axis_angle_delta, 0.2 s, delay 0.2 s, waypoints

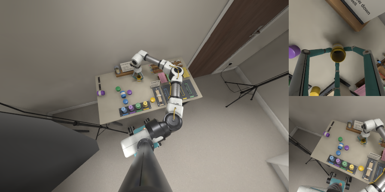R 619 -222 53, 0 1 -100, 3 -100 -1, 46, tips 0 -25 198, 27 17 199, -26 17 199. Camera 50 -32 1017, 32 -15 -93, -42 -91 0

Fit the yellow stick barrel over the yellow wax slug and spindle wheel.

position: -2.2 0.5 2.1; rotation: -0.04 0.37 -0.93 0.2; gripper: 3.2; thumb: 0.0 3.4 -1.2; index: -4.7 -2.9 -2.3; middle: 4.7 -2.9 -2.3
